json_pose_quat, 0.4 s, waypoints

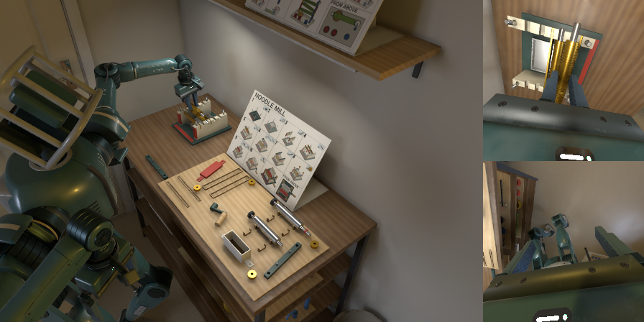R 281 -266 1114, -1 0 -100, -26 -97 0, 110. L 194 725 945, 9 8 -99, -70 -70 -12, 21. Base. Camera 610 -654 1854, -11 75 -65, 99 14 0
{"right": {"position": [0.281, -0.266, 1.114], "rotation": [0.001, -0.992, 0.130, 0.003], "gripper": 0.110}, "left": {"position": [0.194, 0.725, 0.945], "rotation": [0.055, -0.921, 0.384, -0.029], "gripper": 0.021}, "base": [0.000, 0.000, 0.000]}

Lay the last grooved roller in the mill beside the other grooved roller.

{"right": {"position": [0.282, -0.266, 1.114]}, "left": {"position": [0.190, 0.734, 0.914], "rotation": [0.058, -0.921, 0.384, -0.026], "gripper": 0.000}}
